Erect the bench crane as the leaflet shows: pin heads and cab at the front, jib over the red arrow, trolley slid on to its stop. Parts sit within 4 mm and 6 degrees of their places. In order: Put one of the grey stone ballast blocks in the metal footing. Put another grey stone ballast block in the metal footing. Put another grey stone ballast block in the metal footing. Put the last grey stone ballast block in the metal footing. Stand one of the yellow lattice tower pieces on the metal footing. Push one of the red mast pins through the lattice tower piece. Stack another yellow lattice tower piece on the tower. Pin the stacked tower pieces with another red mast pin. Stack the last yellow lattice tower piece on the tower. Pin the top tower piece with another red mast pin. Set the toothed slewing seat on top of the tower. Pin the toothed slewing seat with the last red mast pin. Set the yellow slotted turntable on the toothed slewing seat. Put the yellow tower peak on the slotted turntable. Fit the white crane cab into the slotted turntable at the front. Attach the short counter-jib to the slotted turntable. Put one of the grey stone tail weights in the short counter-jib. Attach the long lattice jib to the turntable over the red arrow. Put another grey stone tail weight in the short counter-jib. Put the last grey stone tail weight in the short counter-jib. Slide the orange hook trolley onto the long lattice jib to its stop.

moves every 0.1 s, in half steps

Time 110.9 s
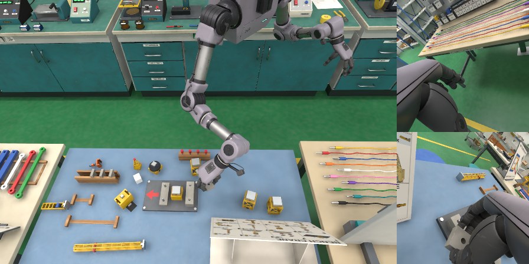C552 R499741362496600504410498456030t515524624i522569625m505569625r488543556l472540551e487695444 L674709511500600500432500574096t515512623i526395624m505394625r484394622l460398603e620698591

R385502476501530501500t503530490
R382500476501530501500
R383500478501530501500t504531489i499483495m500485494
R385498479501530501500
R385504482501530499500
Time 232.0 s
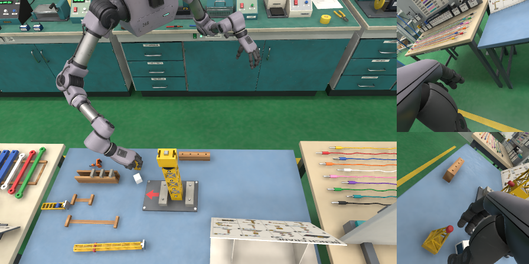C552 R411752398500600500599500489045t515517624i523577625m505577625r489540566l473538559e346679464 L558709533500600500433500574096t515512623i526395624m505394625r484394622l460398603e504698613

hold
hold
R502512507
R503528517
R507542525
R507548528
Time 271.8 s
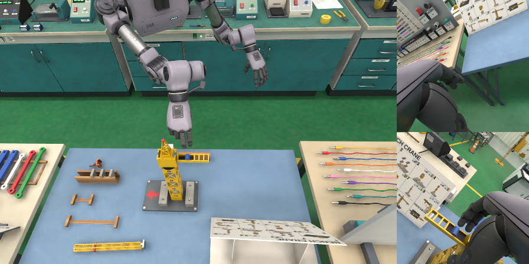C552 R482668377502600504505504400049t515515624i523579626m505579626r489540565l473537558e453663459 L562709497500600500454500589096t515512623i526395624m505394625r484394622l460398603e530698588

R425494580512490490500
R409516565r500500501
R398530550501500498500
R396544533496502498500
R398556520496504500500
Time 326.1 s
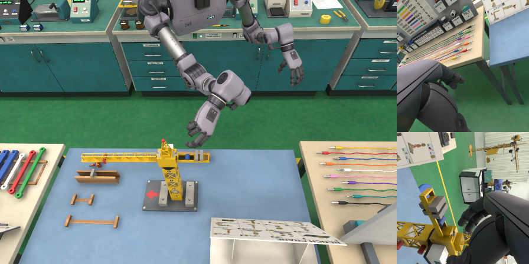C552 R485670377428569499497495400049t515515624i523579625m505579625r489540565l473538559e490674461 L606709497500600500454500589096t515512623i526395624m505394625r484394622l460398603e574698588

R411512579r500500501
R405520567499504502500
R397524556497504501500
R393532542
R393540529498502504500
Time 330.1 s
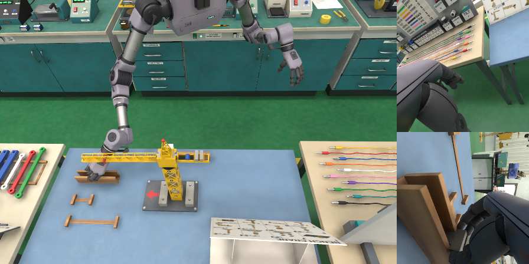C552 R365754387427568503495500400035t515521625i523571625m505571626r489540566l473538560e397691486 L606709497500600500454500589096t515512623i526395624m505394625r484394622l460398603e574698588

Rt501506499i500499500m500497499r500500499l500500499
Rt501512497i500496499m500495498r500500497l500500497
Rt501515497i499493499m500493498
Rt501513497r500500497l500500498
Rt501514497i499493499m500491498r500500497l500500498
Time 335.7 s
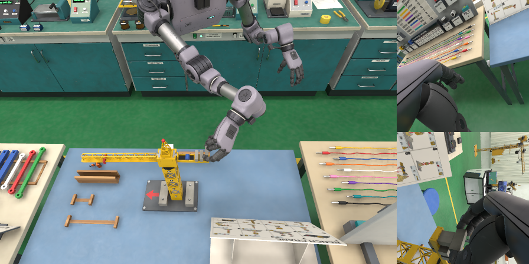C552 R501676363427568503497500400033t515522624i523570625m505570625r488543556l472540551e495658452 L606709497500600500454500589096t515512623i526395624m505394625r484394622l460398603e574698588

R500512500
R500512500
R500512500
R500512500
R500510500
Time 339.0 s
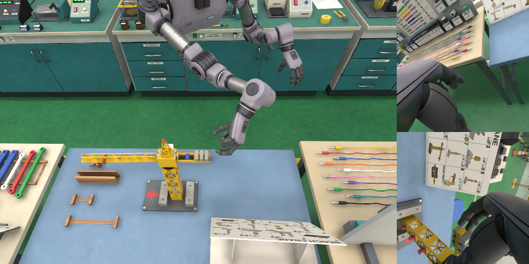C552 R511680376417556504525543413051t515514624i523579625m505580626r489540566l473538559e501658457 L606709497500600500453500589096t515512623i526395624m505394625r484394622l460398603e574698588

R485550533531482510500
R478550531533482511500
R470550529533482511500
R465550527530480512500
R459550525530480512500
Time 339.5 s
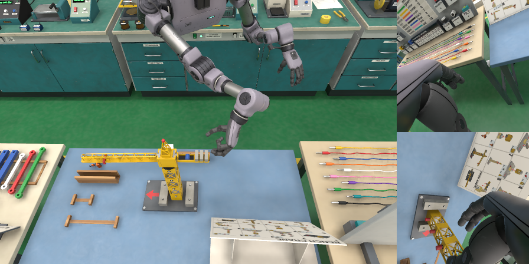C552 R505692383412547504533568434051t515514624i523579625m505580626r489540566l473538559e498666461 L606709497500600500454500589096t515512623i526395624m505394625r484394622l460398603e574698588

R454552525532480513500
R452550526532482513500
R450550525530482512500
R447550526530480512500
R444550527530478512500
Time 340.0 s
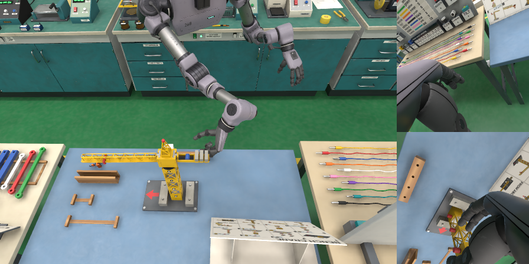C552 R492705390407537499534586462051t515514624i523579625m505580626r489540566l473538559e492677465 L606709497500600500454500589096t515512623i526395624m505394625r484394622l460398603e574698588

R444552527530478512500
R444552527530480512500
R444550527530480512500
R444550528530478512500
R444548528528478511500
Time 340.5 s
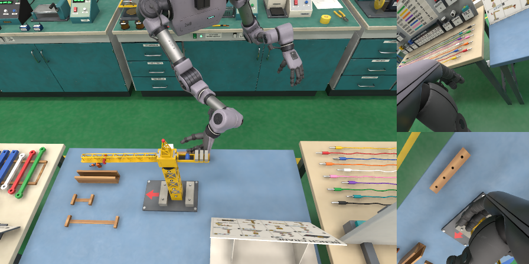C552 R477718397405529489530595493051t515514624i523579625m505580626r489540566l473538559e483687470 L606709497500600500454500589096t515512623i526395624m505394625r484394622l460398603e574698588

R444548528528480511500
R445548529530480512500
R445546529531480510500
R443544530531480510500
R442544532529478509500
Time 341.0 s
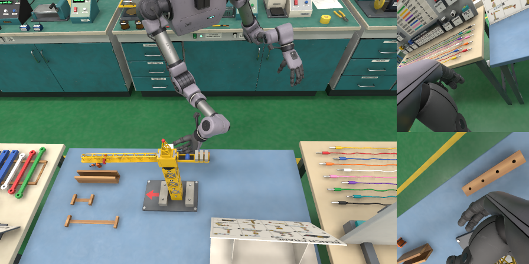C552 R463730404405524478519595524051t515514624i523579625m505580626r489540566l473538559e474695477 L606709497500600500454500589096t515512623i526395624m505394625r484394622l460398603e574698588

R442544532529478509500
R441546534531478510500
R441542534531480510500
R441540534531480510500
R442538535531482510500
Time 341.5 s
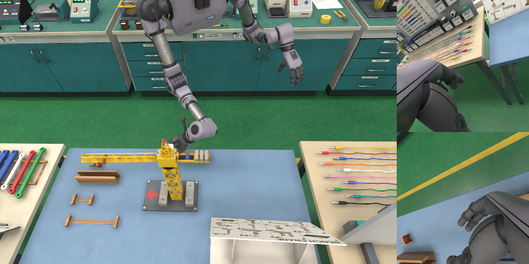C552 R448741413409524467504586551051t515514624i523579625m505580626r489540566l473538559e464702485 L606709497500600500454500589096t515512623i526395624m505394625r484394622l460398603e574698588

R448536533532484508500
R454532530530488507500
R461530526527490508500
R469522520521492507500
R480514512514494503500
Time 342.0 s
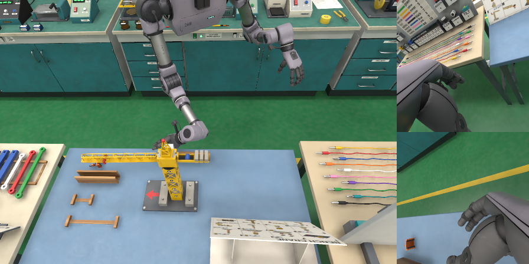C552 R437749420411527463492570571051t515514624i523579625m505580626r489540566l473538559e458705489 L606709497500600500454500589096t515512623i526395624m505394625r484394622l460398603e574698588

R490508506
hold
hold
hold
R500494500 L500496500
R500482500e501482498 L500482500e500482500
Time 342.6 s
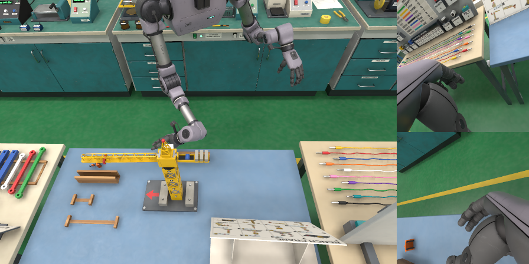C552 R435749420411528463491568573051t515514624i523579625m505580626r489540566l473538559e457705490 L606709497500600500453500589096t515512623i526395624m505394625r484394622l460398603e574698588

R500466500e501464498 L500464500e500464500
R501452498e501452498 L500450500e502452501
R500448500e500456500 L500450500e504454500
R500448500e500456500 L500448500e507454499
R502460501e501458498 L500460500e500458500
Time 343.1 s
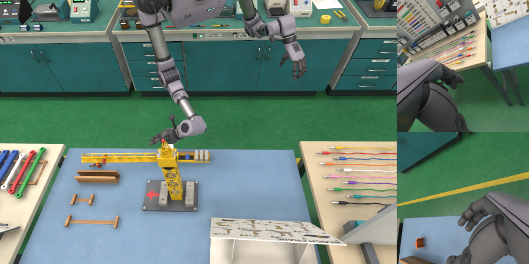C552 R435738420411528463491568573051t515514624i523579625m505580626r489540566l473538559e456695490 L606697497500600500454500589096t515512623i526395624m505394625r484394622l460398603e575688588

R500474500e502462496 L500476500e490466501
hold
hold
L500500500
hold
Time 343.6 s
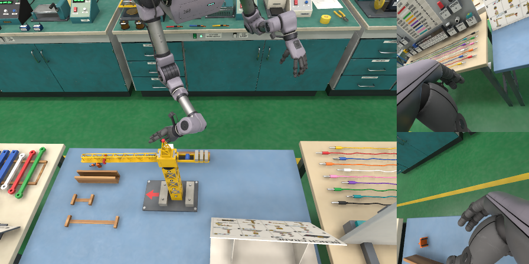C552 R435735420411528463491568573051t515514624i523579625m505580626r489540566l473538559e457690489 L606695497500600500453500589096t515512623i526395624m505394625r484394622l460398603e574683588

hold
R500500500 B500496500
B501487500
B502473500
B503458500
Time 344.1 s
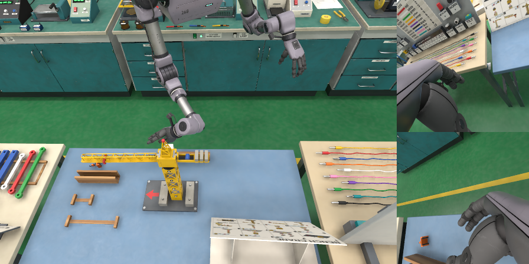C552 R432735418412528463491568573051t515514624i523579625m505580626r489540566l473538559e452690487 L603694495500600500454500589096t515512623i526395624m505394625r484394622l460398603e570683585

B503447500
B504439499
B504437499
B504436500
B504441500
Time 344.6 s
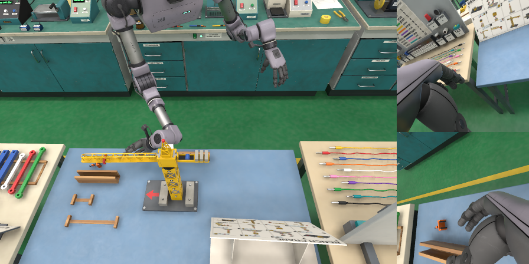C552 R405735402411528463491568573051t515514624i523579625m505580626r489540566l473538559e427690471 L576694478500600500454500589096t515512623i526395624m505394625r484394622l460398603e544683569

B503448500
B503460499
B502473500
B501488500
R507502504
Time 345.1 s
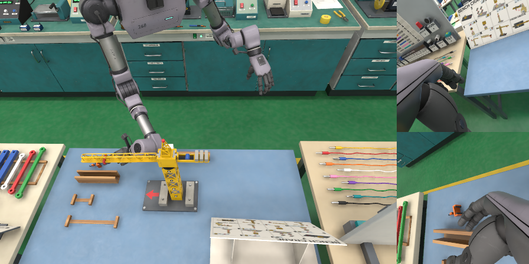C552 R388734392411528463491568573051t515514624i523579625m505580626r489540566l473538559e410690461 L560694468500600500454500589096t515512623i526395624m505394625r484394622l460398603e528684559

hold
hold
hold
hold
hold
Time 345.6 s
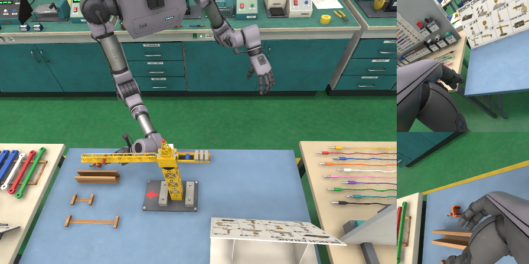C552 R389735393411528463491568573051t515514624i523579625m505580626r489540566l473538559e411690461 L561694468500600500454500589096t515512623i526395624m505394625r484394622l460398603e528683559

R494510506504496500500
R485520510512492499500
R475526521519488499500
R472528526524488497500
R467532532531486497500
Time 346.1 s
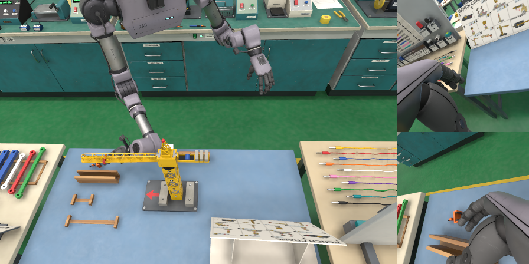C552 R385741397415535460486557581051t515514624i523579625m505580626r489540566l473538559e408691464 L561694469500600500454500589096t515512623i526395624m505394625r484394622l460398603e528683559

R464534533533484497500
R463536535536484497500
R465534536536484497500
R466530534536486497500
R464530533534486496500
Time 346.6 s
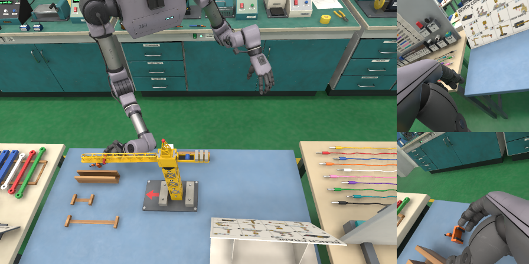C552 R376750406422550462475530592051t515514624i523579625m505580626r489540566l473538559e402693469 L561694468500600500454500589096t515512623i526395624m505394625r484394622l460398603e528683559

R465530531536486497500
R465530527536488497500
R468526517531490497500
R468520508527494496500
R474516502522496496500
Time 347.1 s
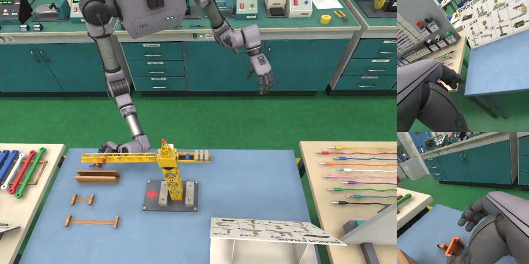C552 R367757411427562472467504594051t515514624i523579625m505580626r489540566l473538559e397693469 L561694468500600500454500589096t515512623i526395624m505394625r484394622l460398603e528683559

R480512498515498497500
R489506499
hold
hold
hold
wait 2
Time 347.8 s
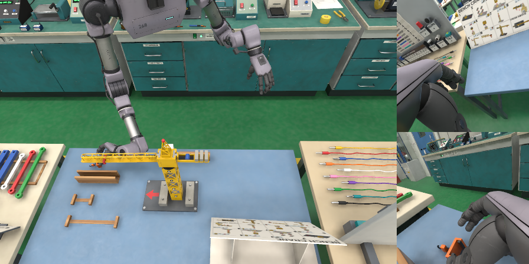C552 R365758411428564474466500594051t515514624i523579625m505580626r489540566l473538559e396692467 L561694468500600500454500589096t515512623i526395624m505394625r484394622l460398603e528683559

R502502501
hold
R502500501
hold
hold
hold
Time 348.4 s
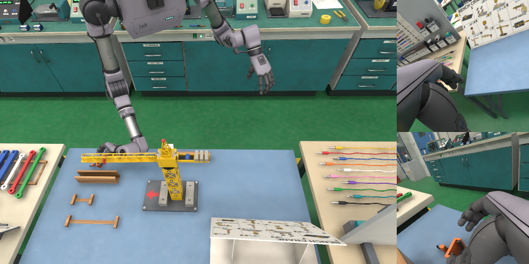C552 R366758411428564474466500594051t515514624i523579625m505580626r489540566l473538559e396692467 L561694468500600500454500589096t515512623i526395624m505394625r484394622l460398603e528683559

R496508495500506500500
R490514490500512500500
R485522485500516500500
R485530485501516498500t500502500i500498500m500498500
R489532492501512498500t500505500i500495500m500494500
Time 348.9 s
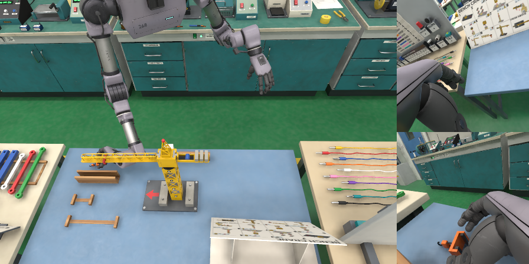C552 R363764409425564482477500597049t515515624i523578625m505579626r489540566l473538559e398690458 L561694468500600500454500589096t515512623i526395624m505394625r484394622l460398603e528683559

R496528495500506500500t500509500i499492500m500491500
R500516500500502500500t500511500i499490500m500490500
Rt500506500i500495500m500494500
Rt500498500i500499500m500497500
R500504500t500505499i500497499m500497499
Rt501511498i500494499m500495498r500500497l500500498
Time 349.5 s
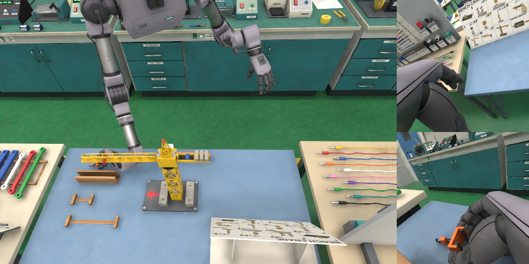C552 R362766409425564484478499598036t515520625i523571626m505571626r489540566l473538559e401688452 L561694468500600500454500589096t515512623i526395624m505394625r484394622l460398603e528683559

Rt501516496i499493498m500493497
Rr500500497l500500497
Rt501515497i499492498m500492498r500500497
R502498501t501514497l500500498
R502484501496502498500r500500497l500500498
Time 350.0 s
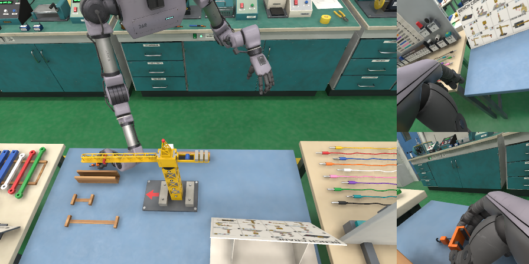C552 R362766409425564483478500598033t515523624i523571625m505571625r489540561l473538556e401688452 L561694468500600500454500589096t515512623i526395624m505394625r484394622l460398603e528683559

R500466500493504501500t501512498i499493499m500494499r500501497l500500498
R497458501484506500500t501510498i500494499m500495499l500501498
R496464503475510500500t501512498i499493499m500494498r500501498l500501498
R496472503468514501500t501514497m500493498r500501498l500501498
R496476500466518500500t501515497i499492499l500501498
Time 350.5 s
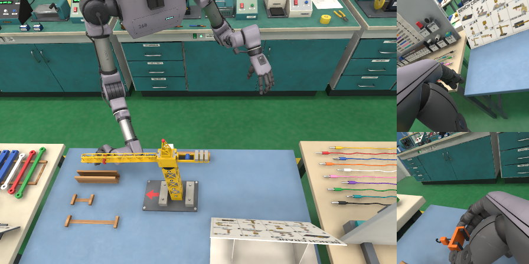C552 R362758409424561478486516598033t515522624i523571625m505570625r488542557l473539552e393691463 L561694468500600500454500589096t515512623i526395624m505394625r484394622l460398603e528683559

R496480495466520500500r500501499
R496482491467522498500t501513497i499493498m500494498r500501499l500501499
R495484488468522496500t502514497m500493498
R496484486469524495500t502513497m500494498
R496484486471524495500t502511498i500494499
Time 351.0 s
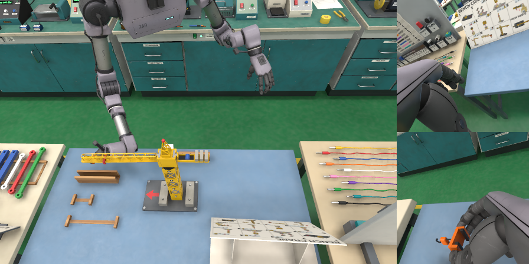C552 R361753407421556476505544590033t515522624i523570625m505570625r488543556l472540551e386691467 L561694468500600500454500589096t515512623i526395624m505394625r484394622l460398603e528683559

R495480484471524495500m500495499
R497478485471526495500
R497474485471526495500
R497472485471526495500
R496468486471526495500
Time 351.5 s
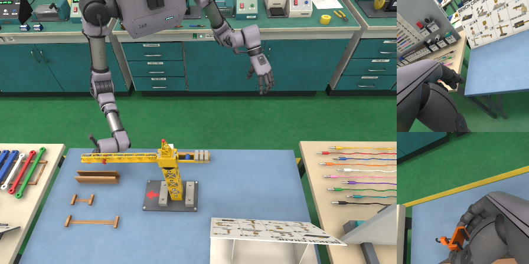C552 R360747403418553480525565571033t515522624i523571625m505571626r488543555l472540551e378690467 L561694468500600500454500589096t515512623i526395624m505394625r484394622l460398603e528683559

R496468486472526494500
R497466485472528494500
R497466485472528496500
R496466482472528496500
R496468482472526494500
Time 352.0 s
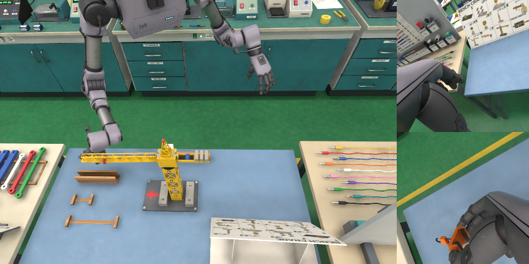C552 R359738400416552487542579544033t515522624i523571625m505571626r488543555l472540551e369687467 L561694468500600500454500589096t515512623i526395624m505394625r484394622l460398603e528683559

R495468479472528494500
R495468479473528495500
R496468478473528495500
R496468478473528495500
R494468477474530493500
